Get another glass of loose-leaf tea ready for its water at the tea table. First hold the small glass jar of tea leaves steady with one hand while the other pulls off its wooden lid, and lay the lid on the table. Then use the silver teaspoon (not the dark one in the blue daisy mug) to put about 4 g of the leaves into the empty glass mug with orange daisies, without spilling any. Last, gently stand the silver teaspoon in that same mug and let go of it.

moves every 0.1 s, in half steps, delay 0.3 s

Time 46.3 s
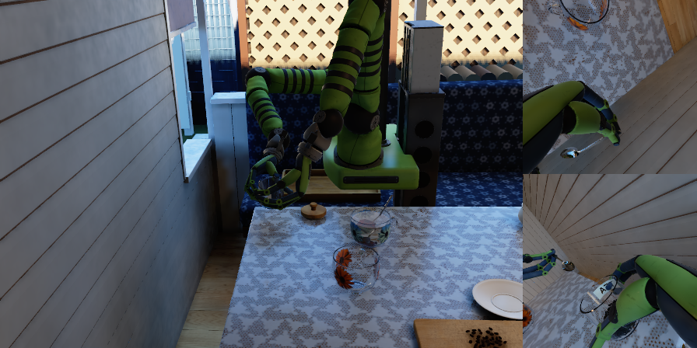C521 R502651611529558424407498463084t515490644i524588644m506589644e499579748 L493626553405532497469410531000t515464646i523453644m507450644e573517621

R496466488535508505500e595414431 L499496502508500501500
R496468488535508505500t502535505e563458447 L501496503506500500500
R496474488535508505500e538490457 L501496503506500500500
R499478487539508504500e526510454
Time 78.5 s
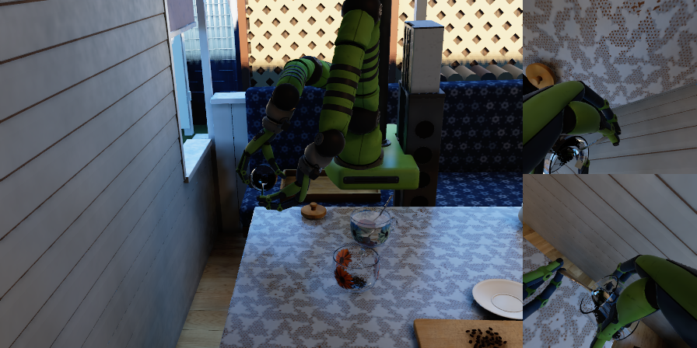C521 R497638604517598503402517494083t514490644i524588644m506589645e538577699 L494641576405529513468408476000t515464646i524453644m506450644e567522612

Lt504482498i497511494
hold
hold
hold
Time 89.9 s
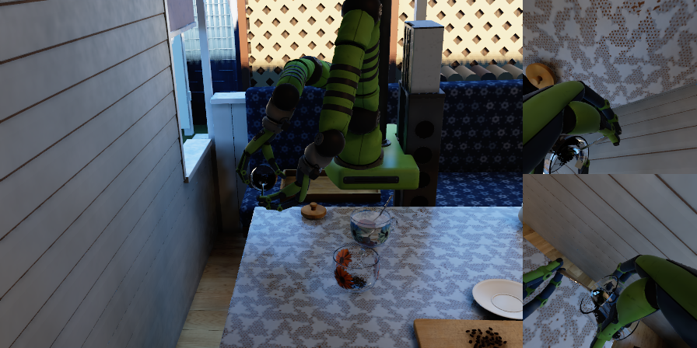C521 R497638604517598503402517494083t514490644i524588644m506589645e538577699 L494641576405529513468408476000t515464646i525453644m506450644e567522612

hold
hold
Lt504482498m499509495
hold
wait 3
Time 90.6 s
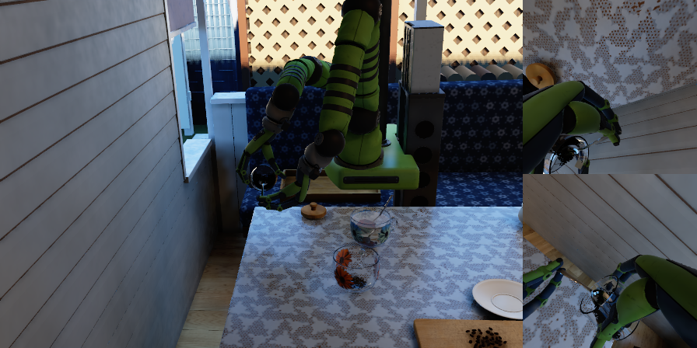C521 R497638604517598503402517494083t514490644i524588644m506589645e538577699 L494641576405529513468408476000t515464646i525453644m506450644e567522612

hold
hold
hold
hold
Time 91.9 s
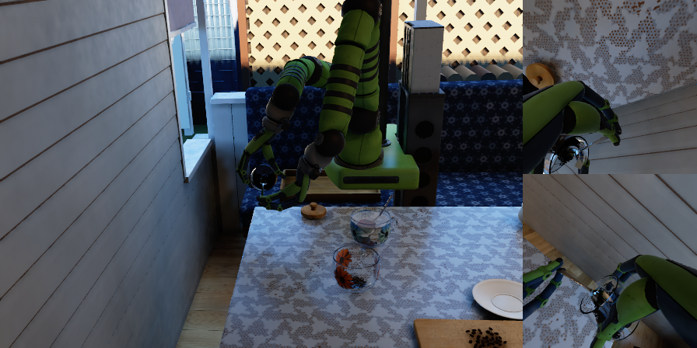C521 R497638604517598503402517494083t514490644i524588644m506589645e538577699 L494641576405529513468408476000t516464646i525453644m506450644e567522612

hold
hold
hold
hold
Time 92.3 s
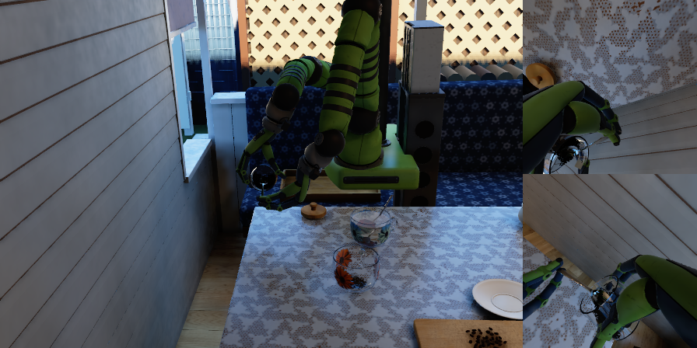C521 R497638604517598503402517494083t514490644i524588644m506589645e538577699 L494641576405529513468408476000t516464646i525453644m506450644e567522612

Lt505482498i495512494
hold
hold
hold
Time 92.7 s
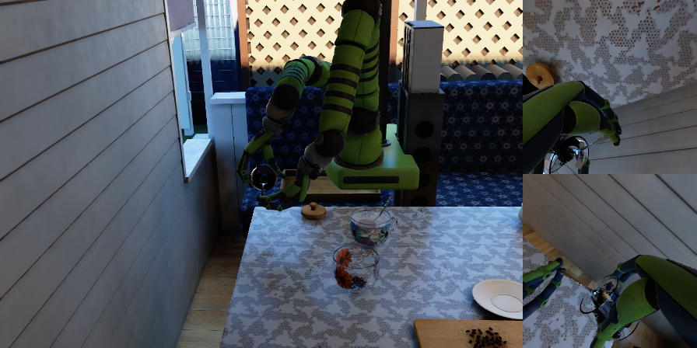C521 R497638604517598503402517494083t514490644i524588644m506589645e538577699 L494641576405529513468408476000t516464646i524453644m506450644e567522612

Lt504482498m500507496
hold
hold
hold
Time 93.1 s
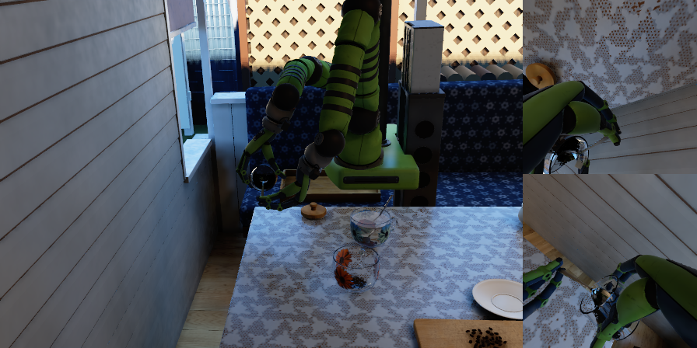C521 R497638604517598503402517494083t514490644i524588644m506589645e538577699 L494641576405529513468408476000t516464646i523452644m506451643e567522612

hold
hold
hold
hold
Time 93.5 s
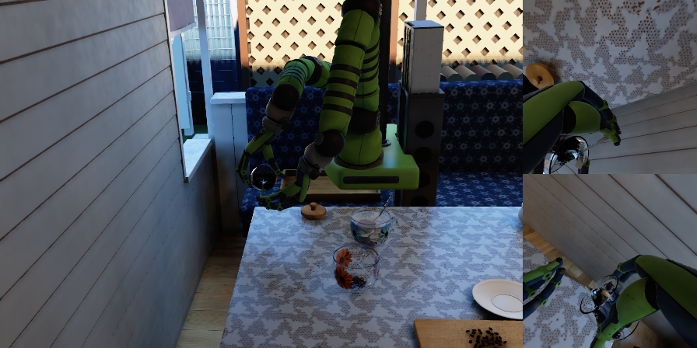C521 R497638604517598503402517494083t514490644i524588644m506589645e538577699 L494641576405529513468408476000t516464646i523453644m506451643e567522612

hold
hold
Lt503482498
hold
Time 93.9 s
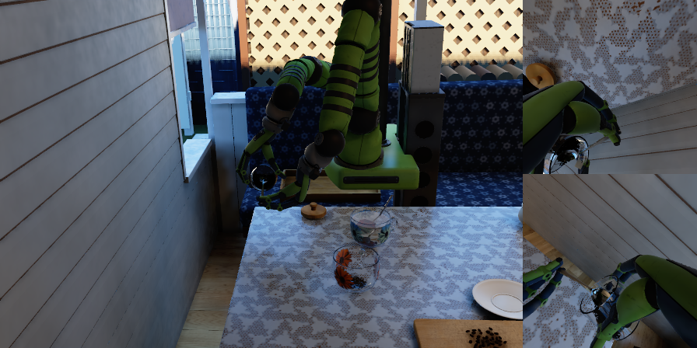C521 R497638604517598503402517494083t514490644i524588644m506589645e538577699 L494641576405529513468408476000t516464646i523452644m506451643e567522612

hold
hold
hold
hold
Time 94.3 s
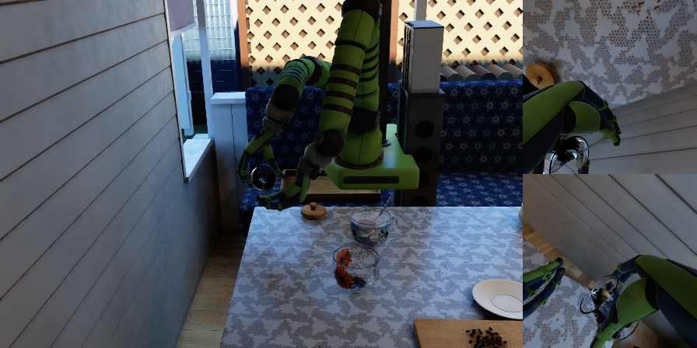C521 R497638604517598503402517494083t514490644i524588644m506589645e538577699 L494641576405529513468408476000t516464646i523453644m506451643e567522612

hold
hold
hold
hold
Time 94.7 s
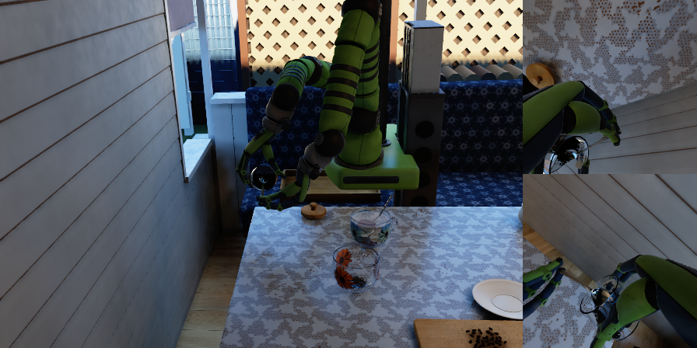C521 R497638604517598503402517494083t514490644i524588644m506589645e538577699 L494641576405529513468408476000t516464646i523453644m506451643e567522612

hold
hold
R504498501 L504498500
R505498498496500500500 L505498498503500499500
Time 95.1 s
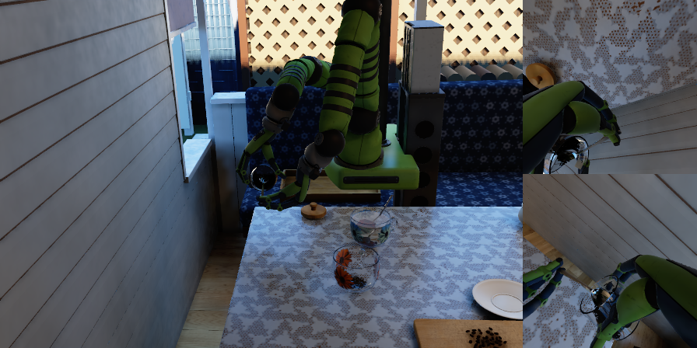C521 R497638604517598503402517494083t514490644i524588644m506589645e538577699 L494641576405529513468408476000t516464646i523453644m506451643e567522612

R508500495492500499500 L509496493505500498500
R511500493488498498500 L511494487508500497500
R514500490484498498500 L515494482508500497500t502482498m499506497
R520502486480498497500 L519494477510500497500
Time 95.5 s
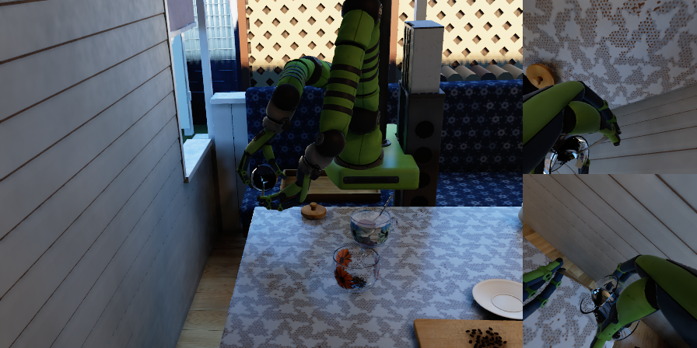C521 R498638604517598501402517493083t514490644i524588644m506589645e537576700 L494641575406530514468409474000t516464646i523453644m506451643e567522612

R527502478476498495500 L527494469
R533504470472496494500 L535494460504502500500
R540504462468494494500 L542492452
R544504457464494493500 L544492446
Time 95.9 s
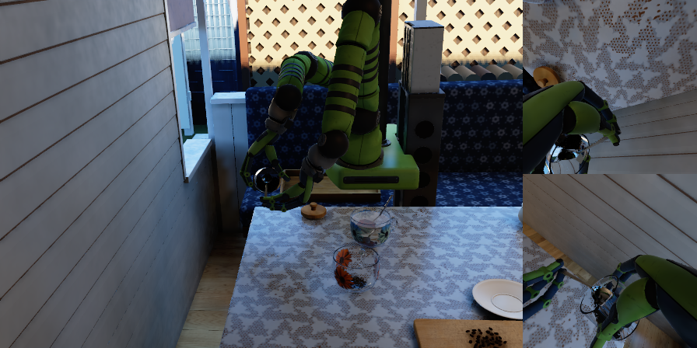C521 R501639600519598490402518490083t514490644i524588644m506589645e533572704 L497640571406531515466411470000t515464646i523453644m506450644e566523610

R545504455464494493500 L547490445
R544506452467494492500 L547490445
R544504451471492493500 L547490445
R544504451471492493500 L545492444
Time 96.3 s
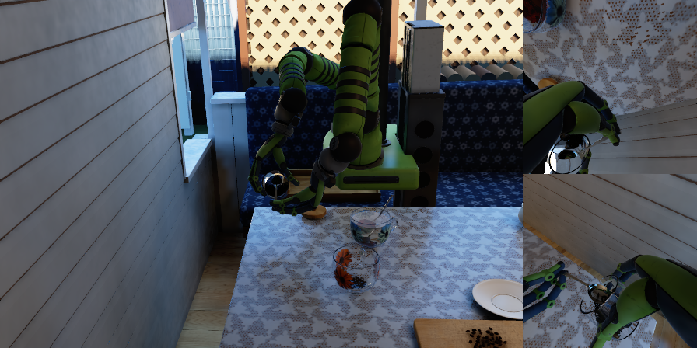C521 R508640591524593471403519483083t514490644i524588644m506589645e530570708 L505639561406531516465411469000t515464646i523453644m506450644e566526607

R545504449472492494500 L545490444
R545504449472492494500 L547492445
R546504447472490494500 L547492445
R543504448472490494500 L545492442
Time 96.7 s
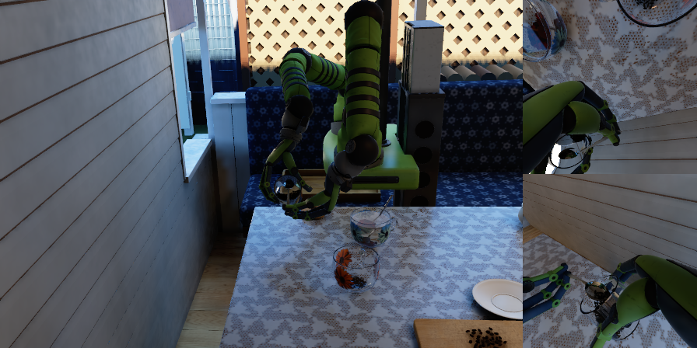C521 R516641581529585456405520474083t514490644i524588644m506589645e529571708 L512638551406531516465411469000t515464646i523453644m506450644e567528602

R543504448475490493500e516524476 L545490444
R544502446477490493500e520528471 L545490444
R545500444478490496500 L547490445
R542502445478490496500 L545490444
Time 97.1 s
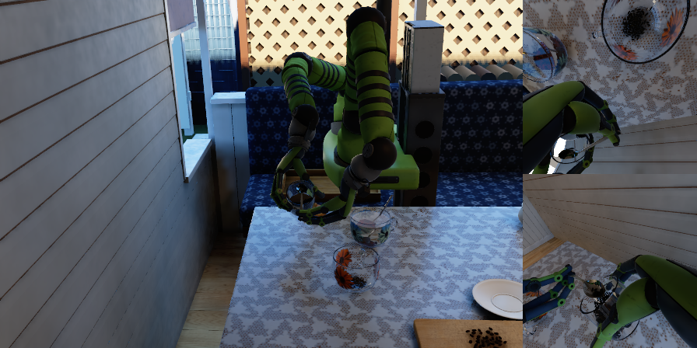C521 R524642570536576445408518465083t514490644i524588644m506589645e531575705 L520637540406531516465411469000t515464646i523453644m506450644e567532597

R542502445478490496500 L547492445
R544502446480490497500 L545492444
R542500445480490497500 L545492444
R542500445482490495500 L545492444
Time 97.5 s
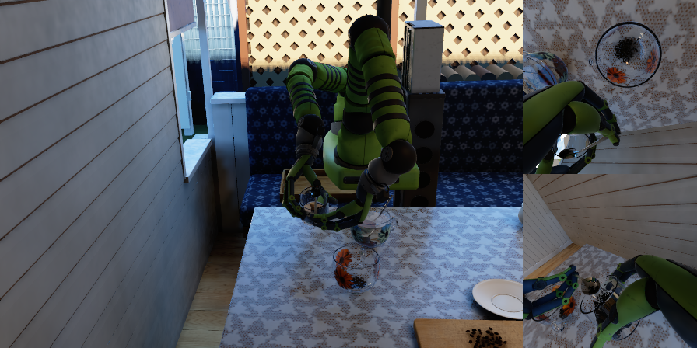C521 R532642559542567438411516457083t514490644i524588644m506589645e534581700 L528635530406531517465411469000t515464646i523453644m506450644e568537592

R542500445484490496500 L544490446
R541500447484490496500 L544492446
R536498456486492497500 L538494444
R525498467490494498500 L535498443498498499500
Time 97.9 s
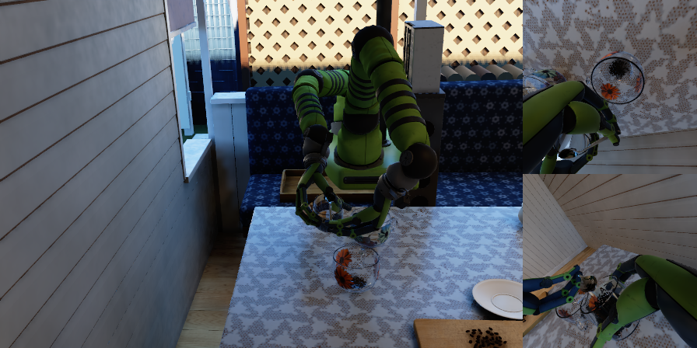C521 R540642548547559434414513450083t514490644i524588644m506589645e540591693 L536634519406531516465411469000t515464646i523453644m506450644e569543586

R515498482 L525502441496498500500
R507498494496500500500 L520504441
L516506440496500500500
R503496503498500499500 L515508439496500500500
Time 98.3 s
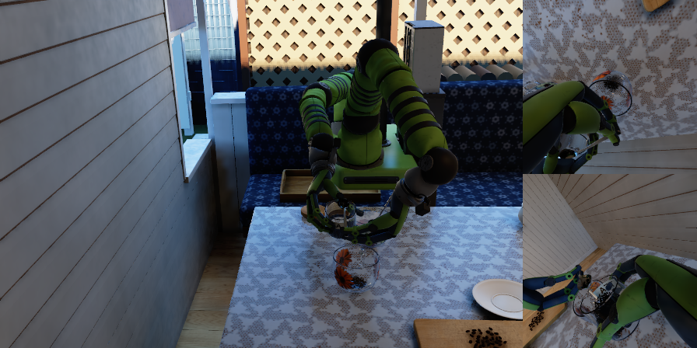C521 R545642541551554433417511445083t514490644i524588644m506589645e546600689 L543634508406531516465411470000t515464646i523453644m506450644e571551579

L514508441493500502500
L512508445490500503500
L512504457480500503500
L509502469469498503500
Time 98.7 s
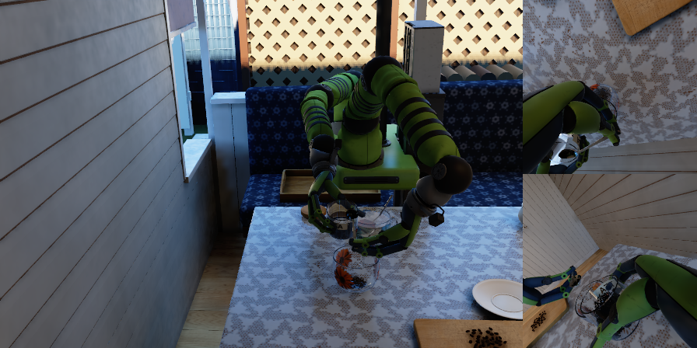C521 R546642541551553432417510445083t514490644i524588644m506589645e546600688 L545636497406532515465410473000t515464646i523453644m506450644e574562573

L504496484456498503500
L502496494450498502500e504436536
L500496500445500503500
L502496501445500503500
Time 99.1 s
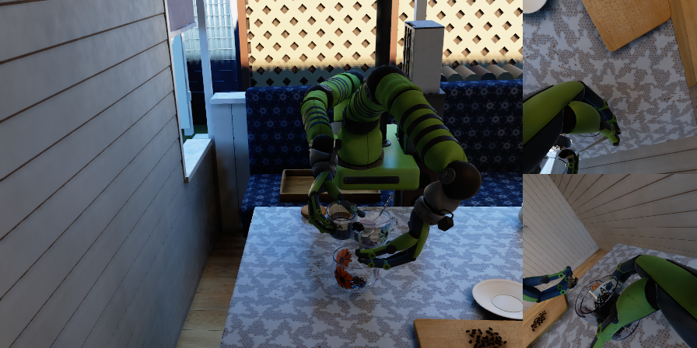C521 R545642541551553432417510445083t514490644i524588644m506589645e546600689 L547637490406532510467406488000t515464646i523453644m506450644e575562573

L500494504445500503500
L500490511445498503500
L501486520443498504500
L505484527441500503500
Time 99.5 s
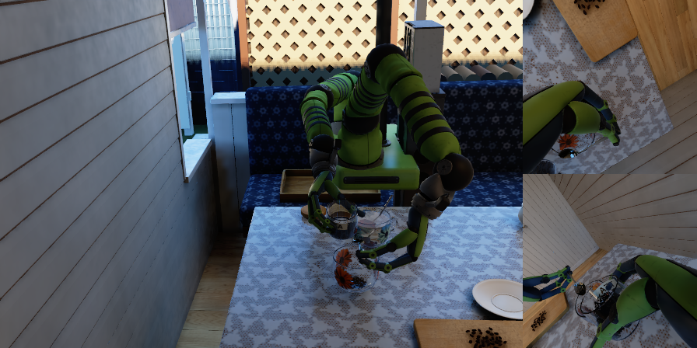C521 R545642541551553432417510445083t514490644i524588644m506589645e546600689 L547636489405531499470407521000t515464646i523453644m506450644e576550580

L504484534441500503500
L505482538441500503500
L504480544439500503500
L505478549438500504500
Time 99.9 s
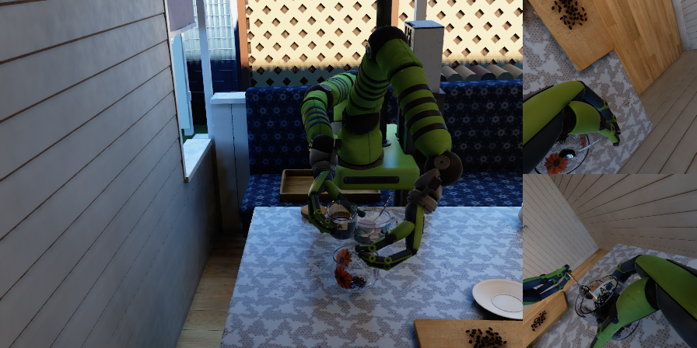C521 R545642541551553432417510445083t514490644i524588644m506589645e546600689 L547634492404525488472419552000t515464646i523453644m506450644e579540588

L505480549438500504500
L504480546441500503500
L505484538452500503500
L503486527467500502500
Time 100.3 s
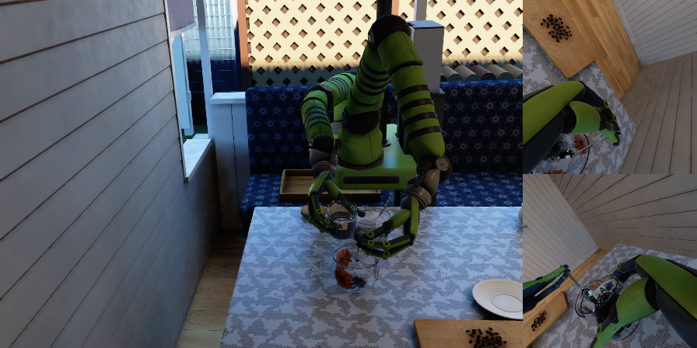C521 R545642541551553432417510445083t514490644i524588644m506589645e546600688 L547630500403517480474443578000t515464646i523453644m506450644e581536593

L503492514482500502500
hold
hold
hold
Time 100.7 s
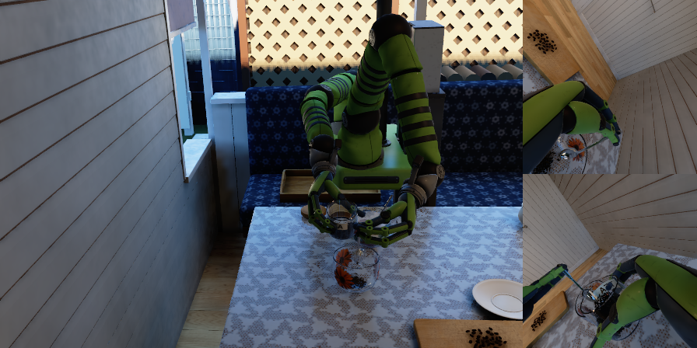C521 R546642541551553432417510445083t514490644i524588644m506589645e546600688 L548628505403510477475463589000t515464646i523453644m506450644e581536592

hold
hold
hold
R496496509504502501500
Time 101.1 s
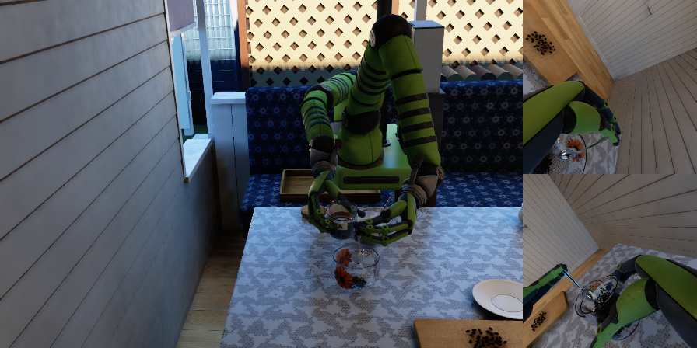C521 R546642541551553432417510445083t514490644i524588644m506589645e546600688 L548628505403510477475463590000t515464646i523453644m506450644e581536592

R490494520506502500500 L500496500
R478492536514506503500 L501496498499502502500
R468492550520508503500 L500494494
R457488563526512504500 L500492489506504502500
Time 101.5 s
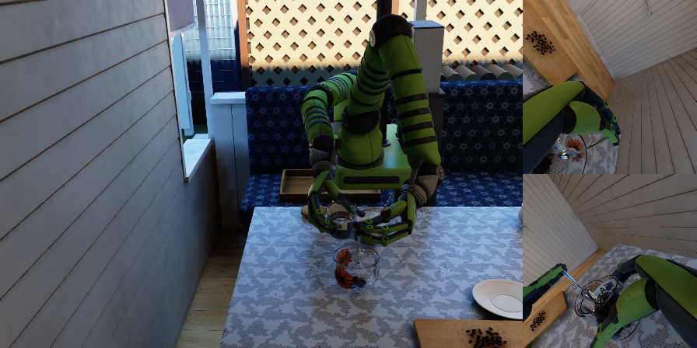C521 R545642542551554433416511446083t514490644i524588644m506589645e545599689 L548628505403510477475463590000t515464646i523453644m506450644e581536592

R451488573531512503500 L499490485513502501500
R443486583536514505500 L500490478522502500500
R439486588540514507500 L499488474529500498500
R436486589541514509500 L500488472533500498500
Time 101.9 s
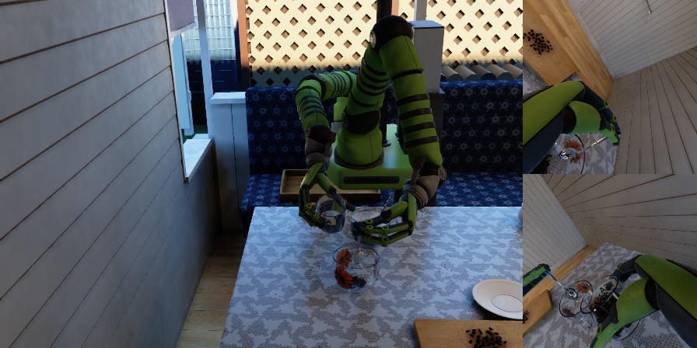C521 R537641552545564438413517454083t514490644i524588644m506589645e539589694 L548627503403510479477460589000t515464646i523453644m506450644e582537592

R436486589543514510500 L500488472535500498500
R434486590543512510500 L500488472535500498500
R434486588543512510500 L499488474535500498500
R433486586543512512500 L498488478536500496500
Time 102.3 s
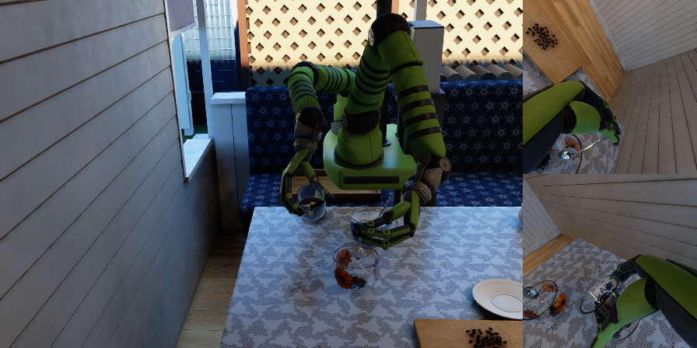C521 R526640568537580452408523467083t514490644i524588644m506589645e534580700 L547625498403514482477444580000t515464646i523453644m506450644e581535593

R436488583543510512500 L497488480536500496500
R438488579542508514500 L489488483537500497500
R442488574540508513500 L483486489542498497500
R444490569538508512500 L476484495544498496500
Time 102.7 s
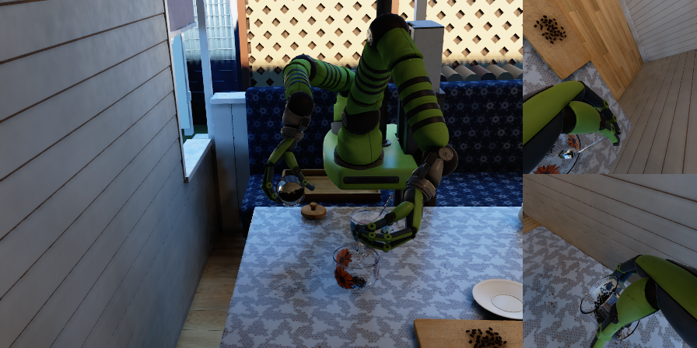C521 R513639585528592472405524481083t514490644i524588644m506589645e534576702 L547624494403520486476429566000t515464646i523453644m506450644e580536593

R448492564536506512500 L471484502544498496500
R456494554530504511500 L461488519539500498500
R469496542522502509500 L449494543530500499500
R484496526513502505500 L437498570520500499500
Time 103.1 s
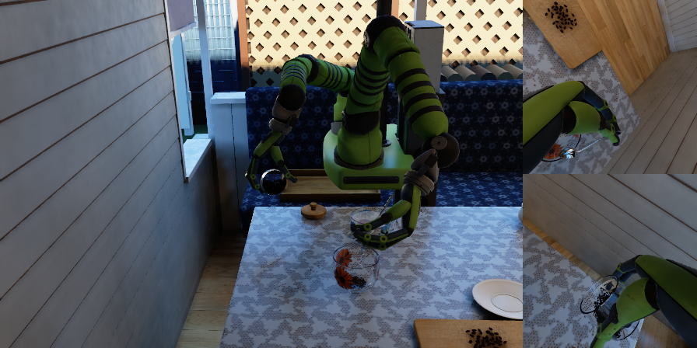C521 R502638599521598494403520491083t514490644i524588644m506589645e536576700 L543622492404525491474414545000t515464646i523453644m506450644e577537592

L427502592513500499500
L420504604509500499500
R501498503 L418506608506500500500
L418506608506502500500
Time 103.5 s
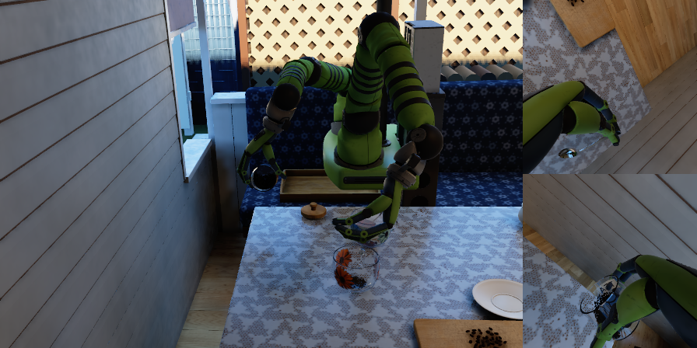C521 R497637604517598504402517494083t514490644i524588644m506589645e537578699 L532622503404527495473409531000t515464646i523453644m506450644e573532597

L420506609507502498500
L420506609507502498500
L420506609506500500500
L420506609506500500500
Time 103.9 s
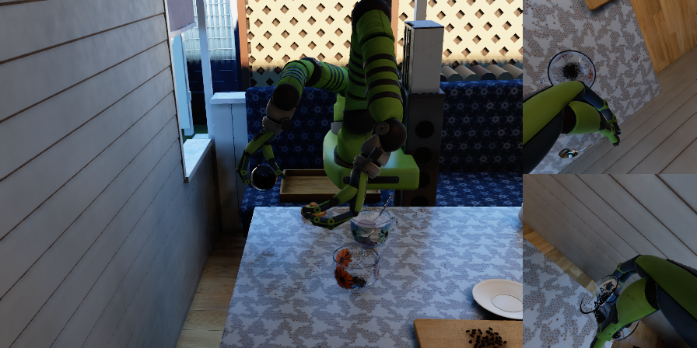C521 R497638604517598504402517494083t514490644i524588644m506589645e537578699 L517624522404527496473408527000t515464646i523453644m506450644e571524608

L421506607506500500500
L431508604507502498500
L441512599509502499500
L459516591509502499500
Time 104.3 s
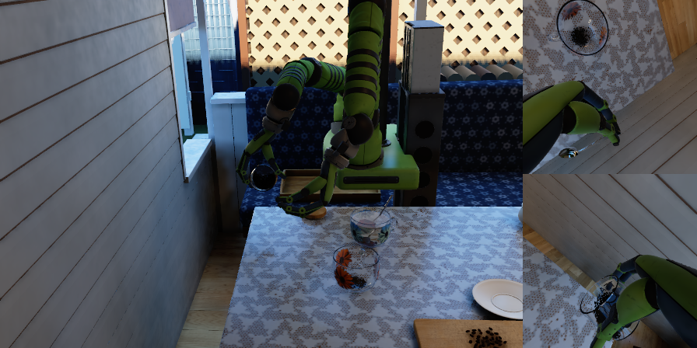C521 R497638604517598504402517494083t514490644i524588644m506589645e537578699 L502625542404528497472407523000t515464646i523453644m506450644e571519617

L474518584509500499500
L489520575
L499520566
L504520557
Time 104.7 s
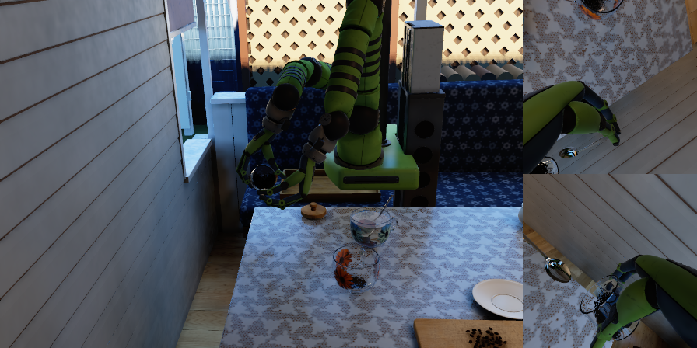C521 R497638604517598504402517494083t514490644i524588644m506589645e537578699 L494628559404528499472406519000t514464646i523453644m506450644e571517622

L506520552
L506520547502502501500
L507520543506500500500
L505520536511500500500
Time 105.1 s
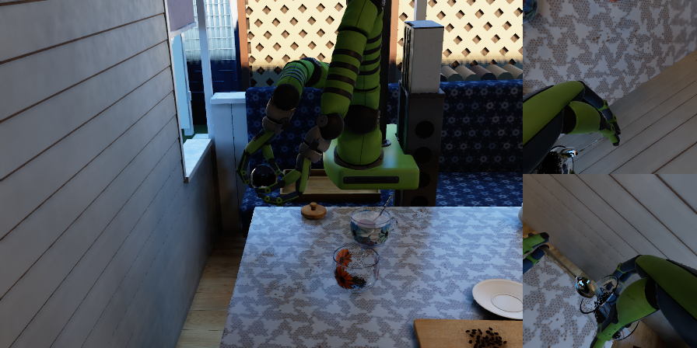C521 R497638604517598504402517494083t514490644i524588644m506589645e537578699 L494632570404529499472406518000t514464646i523453644m506450644e572516625

L505520532515500499500
L503522520524500498500
L502524511533500498500
L502526505539500498500
